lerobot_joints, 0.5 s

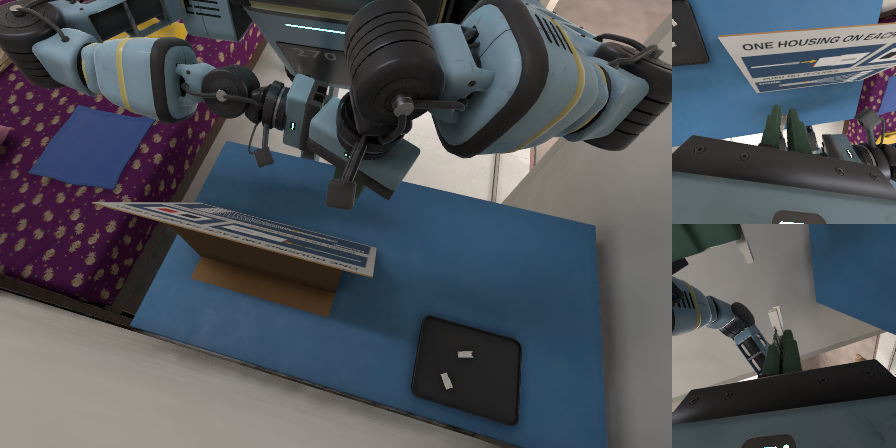R joints -52 145 86 128 58 -10 -53, 386 95 280, 4 98 -20, -2 -20 -98, 1. L joints 138 28 -78 92 109 -101 48, 502 90 302, 0 -15 -99, -36 -92 14, 10. Torso joints 338. Base. Camera 738 126 699, -42 -9 -90, -21 98 0
{"right_j1.pos": -51.5, "right_j2.pos": 145.5, "right_j3.pos": 85.6, "right_j4.pos": 128.1, "right_j5.pos": 58.3, "right_j6.pos": -9.7, "right_j7.pos": -53.1, "right_grip.pos": 1, "left_j1.pos": 137.9, "left_j2.pos": 27.6, "left_j3.pos": -77.7, "left_j4.pos": 92.3, "left_j5.pos": 109.0, "left_j6.pos": -100.5, "left_j7.pos": 48.4, "left_grip.pos": 9, "t1.pos": 338.1, "forward.pos": 0.0, "left.pos": 0.0, "turn_left.pos": 0.0}

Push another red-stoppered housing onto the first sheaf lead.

{"right_j1.pos": -51.7, "right_j2.pos": 145.5, "right_j3.pos": 85.5, "right_j4.pos": 128.1, "right_j5.pos": 58.2, "right_j6.pos": -9.6, "right_j7.pos": -53.1, "right_grip.pos": 0, "left_j1.pos": 138.7, "left_j2.pos": 23.5, "left_j3.pos": -76.5, "left_j4.pos": 99.8, "left_j5.pos": 111.4, "left_j6.pos": -96.0, "left_j7.pos": 55.9, "left_grip.pos": 0, "t1.pos": 338.8, "forward.pos": 0.0, "left.pos": -0.1, "turn_left.pos": 0.0}
